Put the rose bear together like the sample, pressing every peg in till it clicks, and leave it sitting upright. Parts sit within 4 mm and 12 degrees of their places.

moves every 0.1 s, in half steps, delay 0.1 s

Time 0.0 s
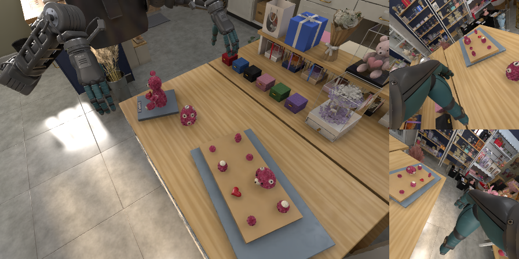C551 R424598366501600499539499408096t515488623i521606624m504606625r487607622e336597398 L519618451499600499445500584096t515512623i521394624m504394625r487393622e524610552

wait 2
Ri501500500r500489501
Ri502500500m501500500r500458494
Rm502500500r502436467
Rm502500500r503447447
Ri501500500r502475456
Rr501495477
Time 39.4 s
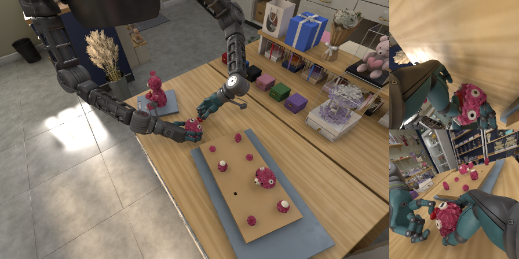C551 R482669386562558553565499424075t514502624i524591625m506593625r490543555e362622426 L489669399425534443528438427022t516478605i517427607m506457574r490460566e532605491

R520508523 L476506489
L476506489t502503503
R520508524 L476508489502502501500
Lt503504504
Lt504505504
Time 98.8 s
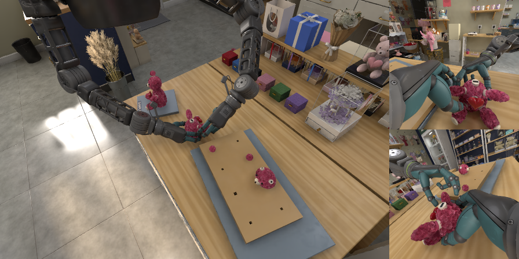C551 R482670386562558553565499424075t517501624i525589626m506592625r490543555e362623426 L496662382445582515543512590068t514493625i523409626m503411625r490460566e548592477

L540480485t500503500i500502500m502500500
L546476482499496497500
L548474476501492494500
L553470465502486490500
L559464452502480486500e523464478
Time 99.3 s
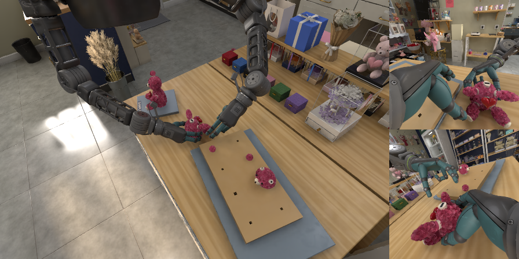C551 R482670386562558553565499424075t517501624i525590626m506592625r490543555e362623426 L508656376447584513540510591089t515505624i523402625m506401625r490460566e551587474

Re496498494 L564460437504476482500e524460471
L564460428505472480500
R495508502501494503500 L560462422504470478500
R494506504501490503500 L554466421502468477500
R492506503502484501500 L549468421503468475500
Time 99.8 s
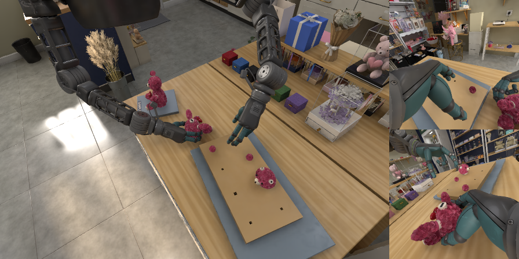C551 R482670386561558554566499425075t517501624i525590626m506592625r490543555e362622425 L523647361458591507521503598089t515505624i523402625m506402625r490460566e555581467

R492506503502480501500 L545474422504468478500
R492506503502478501500 L542478423504468478500
R492504503501478503500 L540484424504468478500
R492504503501478503500 L538490427505468476500
R492504503501478503500 L534500430505468476500
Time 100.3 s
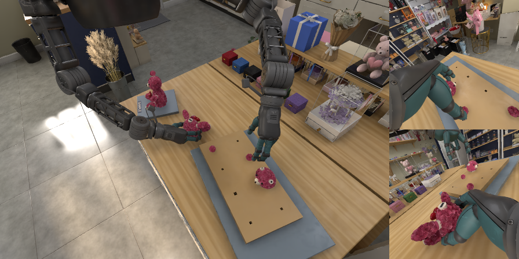C551 R480670387550558564579500438075t517501624i525590626m506592625r490543555e365620419 L536640338478598500491498600089t515505624i523402625m506402625r490460566e551584451

R492504503500478500500 L531512433505468476500
R494504504500480500500 L526524439504470478500
R494504504502482501500 L515534458502476481500
R495504502501486503500 L505538480501484487500
L502528496
